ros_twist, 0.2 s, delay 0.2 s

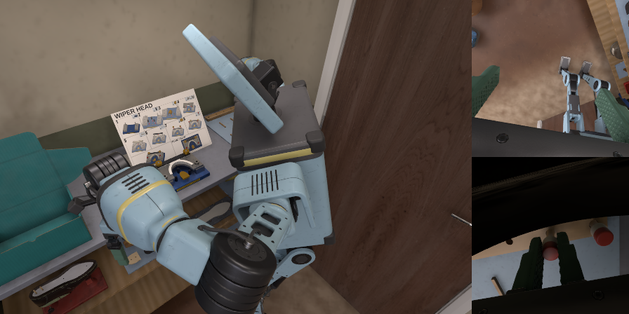R 162 -841 925, -1 0 -100, -75 -66 0, 17. L 384 340 1185, 0 0 -100, 0 -100 0, 110. Base. Camera 136 720 1770, 1 -77 -64, -100 -4 3

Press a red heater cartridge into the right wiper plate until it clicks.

right_twist: {linear: {x: 0.021, y: 0.067, z: 0.187}, angular: {x: 0.00, y: 0.00, z: 0.00}}
right_gripper: {position: 0.000}
left_twist: {linear: {x: 0.000, y: 0.000, z: 0.000}, angular: {x: 0.00, y: 0.00, z: 0.00}}
left_gripper: {position: 0.110}
cmd_vel: {linear: {x: 0.000, y: 0.000}, angular: {z: 0.00}}
